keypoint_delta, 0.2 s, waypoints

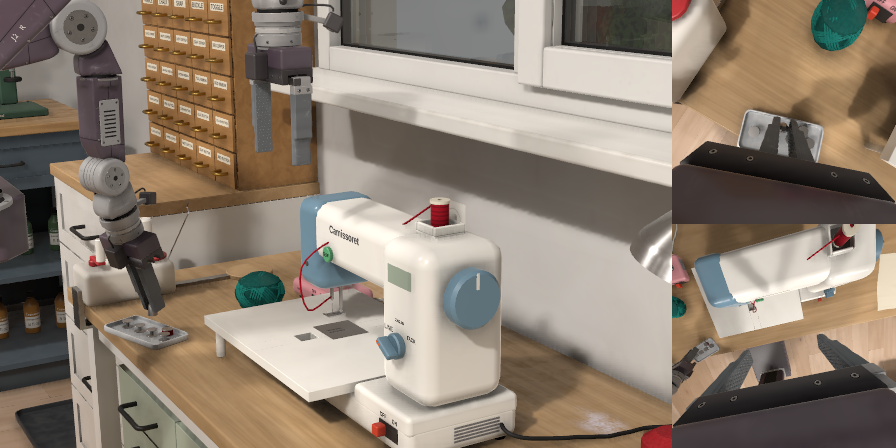R -81 276 1537, 0 100 0, 47 0 -88, 110. L -343 620 1922, 22 95 24, 72 0 -69, 15. Camera 1436, 0 24 97, 100 2 0

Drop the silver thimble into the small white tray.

R500500500 L501506500488499509510500489
